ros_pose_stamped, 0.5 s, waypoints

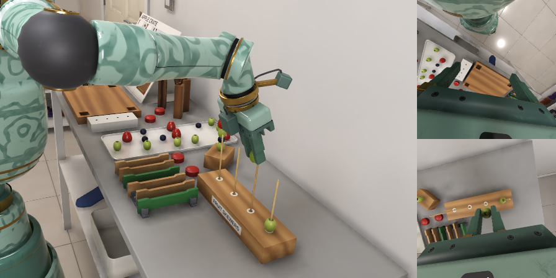R 311 -594 192, 36 -14 -92, -33 -94 1, 21. L 255 138 282, 0 0 -100, 0 100 0, 110. Base. Camera -282 -969 548, 69 58 -43, 67 -74 8
right_pose: {position: {x: 0.3106, y: -0.5935, z: 0.1922}, orientation: {x: 0.967, y: -0.165, z: 0.191, w: 0.038}}
right_gripper: {position: 0.0205}
left_pose: {position: {x: 0.2547, y: 0.1379, z: 0.2824}, orientation: {x: 0.000, y: -1.000, z: 0.000, w: 0.000}}
left_gripper: {position: 0.1100}
base: {forward: 0.0000, left: 0.0000, turn_left: 0.000}

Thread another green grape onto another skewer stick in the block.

right_pose: {position: {x: 0.3325, y: -0.5899, z: 0.1832}, orientation: {x: 0.967, y: -0.165, z: 0.191, w: 0.039}}
right_gripper: {position: 0.0180}
left_pose: {position: {x: 0.2554, y: 0.1379, z: 0.2822}, orientation: {x: 0.000, y: -1.000, z: 0.000, w: 0.000}}
base: {forward: -0.0001, left: 0.0001, turn_left: 0.000}
